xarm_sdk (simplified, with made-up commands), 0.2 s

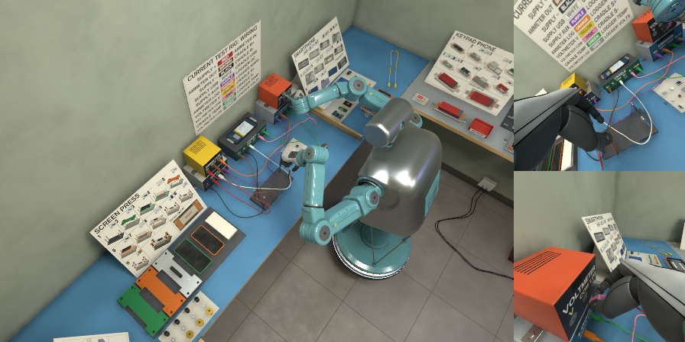R 712 -81 145, 64 -6 -77, -9 -100 0, 0, tips 12 37 124, 16 57 125, 7 45 62. L 469 309 224, 0 -3 -100, -100 -6 0, 11, tips 15 -28 125, 15 -66 125, 6 -43 74. Base. Camera 122 1046 1474, 31 -44 -85, -82 -57 -1
right.set_servo_cartesian([712.3, -81.1, 145.4, -179.8, -39.8, -5.2])
right.set_gripper_position(0)
right.move_thumb(12.2, 36.8, 123.7)
right.move_index(15.9, 56.6, 125.5)
right.move_middle(6.7, 44.9, 61.9)
left.set_servo_cartesian([468.8, 309.2, 224.4, -179.9, -1.9, -86.3])
left.set_gripper_position(101)
left.move_thumb(14.7, -28.0, 124.7)
left.move_index(15.4, -65.7, 125.4)
left.move_middle(6.1, -43.1, 74.1)
base.move(0.0, 0.0, 0.0)

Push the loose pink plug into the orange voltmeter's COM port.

right.set_servo_cartesian([714.5, -81.4, 144.1, -179.9, -39.9, -5.2])
right.move_thumb(16.6, 53.5, 118.0)
right.move_index(19.0, 38.7, 118.3)
right.move_middle(6.6, 44.9, 62.0)
left.set_servo_cartesian([469.4, 309.2, 224.1, -179.9, -1.9, -86.3])
left.set_gripper_position(99)
left.move_thumb(14.2, -28.2, 123.9)
left.move_index(15.5, -64.9, 125.3)
left.move_middle(6.0, -43.2, 74.3)
base.move(0.0, -0.1, 0.0)
